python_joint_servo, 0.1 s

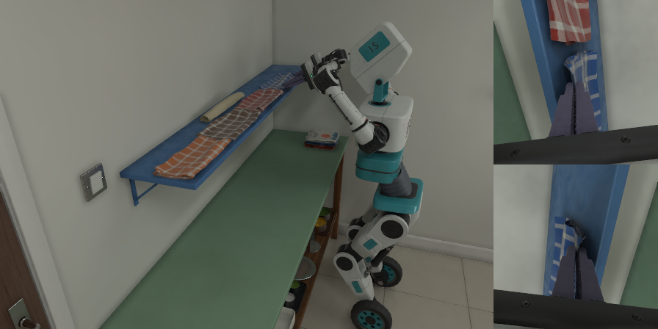R joints 137 59 -98 116 73 -69 -33, 557 -235 460, 90 9 -43, -43 -4 -90, 4. L joints 139 5 -98 93 74 -87 2, 538 -27 460, 90 8 -42, 42 3 91, 3. Torso joints 296. Base. Camera -185 1813 999, 41 -79 -44, -89 -45 -4
right.servo_j([2.384, 1.025, -1.711, 2.017, 1.282, -1.207, -0.572])
right.gripper.move(0.004)
left.servo_j([2.429, 0.084, -1.706, 1.623, 1.287, -1.517, 0.041])
left.gripper.move(0.003)
torso.move(0.296)
base.move(0.000, 0.000, 0.000)

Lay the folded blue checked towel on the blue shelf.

right.servo_j([2.382, 1.028, -1.709, 2.015, 1.280, -1.201, -0.570])
right.gripper.move(0.024)
left.servo_j([2.429, 0.084, -1.705, 1.614, 1.287, -1.516, 0.033])
left.gripper.move(0.024)
